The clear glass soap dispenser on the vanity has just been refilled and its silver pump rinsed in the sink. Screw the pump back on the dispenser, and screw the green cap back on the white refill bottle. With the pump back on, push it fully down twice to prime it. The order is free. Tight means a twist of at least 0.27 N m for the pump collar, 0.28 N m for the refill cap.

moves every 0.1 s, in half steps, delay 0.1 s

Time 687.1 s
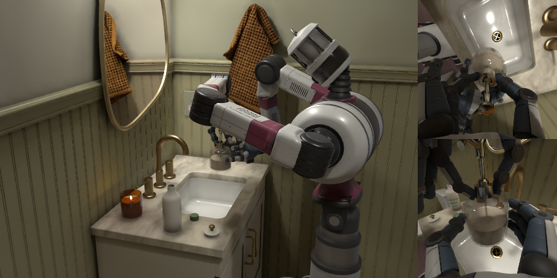C518 R516642642409507458458499591074t500452645i523543646m500544646r477544646e560560653 L512630640501600500433501574024t500522644i523416643m500480646r477416643e501575561

L502498500500530502500i500504502r500504502
L500498500500528500500e498508500
L500500500500528500500
L500500500500526500500
L500498498500522500500
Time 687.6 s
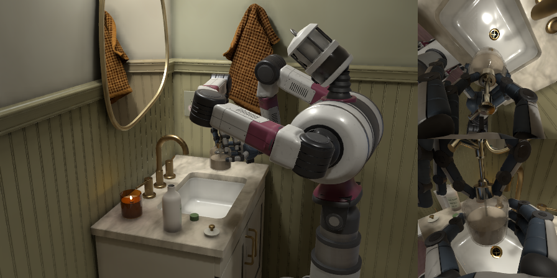C518 R516643642409507459459499591074t500452645i523543646m500544646r477544646e560560653 L512630640500600499453501588023t500521644i523421645m500480646r477421645e501576562

L502498498500516500500
L500500500500510500500
L500500500500508500500
R500498500500500500500 L500500500500498500500
hold
